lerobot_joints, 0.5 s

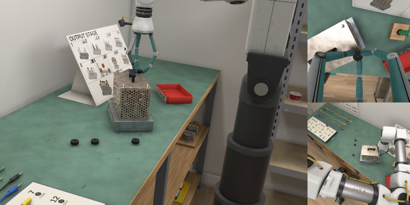R joints 46 67 -55 100 -107 86 -38, 458 -361 174, 0 -1 -100, -40 -91 0, 19, tips 0 -17 198, 12 6 197, -14 10 198. Torso joints 541. Base. Camera 8 906 560, 27 -89 -36, -94 -32 9
{"j1.pos": 45.8, "j2.pos": 67.3, "j3.pos": -54.9, "j4.pos": 99.6, "j5.pos": -107.4, "j6.pos": 86.1, "j7.pos": -38.3, "grip.pos": 11, "thumb_x.pos": 0.0, "thumb_y.pos": -17.5, "thumb_z.pos": 197.8, "index_x.pos": 11.6, "index_y.pos": 5.7, "index_z.pos": 197.0, "middle_x.pos": -13.5, "middle_y.pos": 10.4, "middle_z.pos": 197.7, "t1.pos": 540.8, "forward.pos": 0.0, "left.pos": 0.0, "turn_left.pos": 0.0}

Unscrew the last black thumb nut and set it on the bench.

{"j1.pos": 48.2, "j2.pos": 68.4, "j3.pos": -58.4, "j4.pos": 100.2, "j5.pos": -105.9, "j6.pos": 84.7, "j7.pos": -107.8, "grip.pos": 2, "thumb_x.pos": 0.0, "thumb_y.pos": -1.1, "thumb_z.pos": 192.3, "index_x.pos": -7.7, "index_y.pos": -2.0, "index_z.pos": 189.1, "middle_x.pos": 3.2, "middle_y.pos": -8.6, "middle_z.pos": 188.7, "t1.pos": 540.9, "forward.pos": -0.1, "left.pos": -0.1, "turn_left.pos": 0.0}
